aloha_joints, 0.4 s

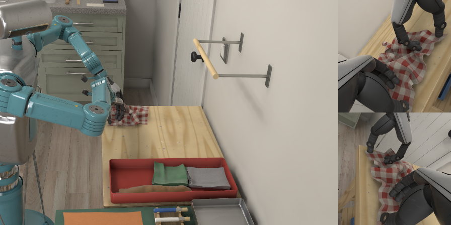R joints 87 11 -89 100 49 -64 46, 478 95 18, 0 0 -100, 67 75 0, 36, tips 15 21 124, 21 73 126, 4 72 125. L joints 108 66 -115 129 47 -49 59, 472 227 18, 0 0 -100, -93 37 0, 36, tips 15 -21 125, 21 -72 125, 4 -72 125. Torso joints 218. Base. Camera 376 -1736 1019, 16 87 -46, 99 -15 8
[1.886, 1.158, -2.012, 2.257, 0.816, -0.853, 1.021, 0.38, 0.015, -0.021, 0.125, 0.021, -0.072, 0.125, 0.004, -0.072, 0.125, 1.512, 0.193, -1.545, 1.748, 0.856, -1.117, 0.808, 0.38, 0.015, 0.021, 0.124, 0.021, 0.073, 0.126, 0.004, 0.072, 0.125, 0.218, 0.000, 0.000, 0.000]

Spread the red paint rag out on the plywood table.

[1.875, 1.156, -2.013, 2.252, 0.803, -0.847, 1.027, 0.38, 0.015, -0.020, 0.125, 0.021, -0.072, 0.125, 0.004, -0.072, 0.126, 1.503, 0.192, -1.549, 1.741, 0.848, -1.110, 0.806, 0.38, 0.016, 0.021, 0.124, 0.021, 0.072, 0.126, 0.004, 0.072, 0.125, 0.218, 0.000, 0.000, 0.000]
